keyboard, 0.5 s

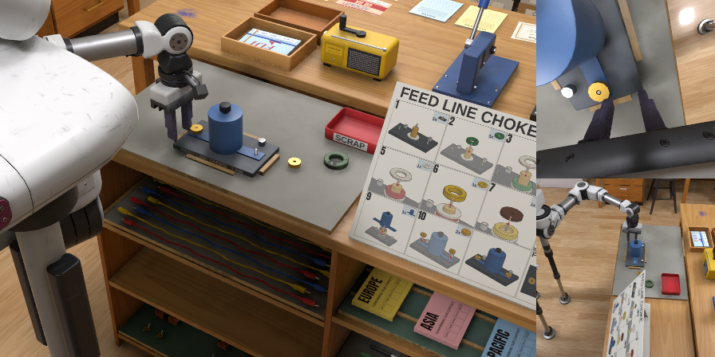R -173 880 1278, 0 100 0, -60 0 -80, 35. Base. Camera 929, 1 62 78, 100 -2 0

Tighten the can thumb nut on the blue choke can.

> d34 s4 B 0 0 -0.1
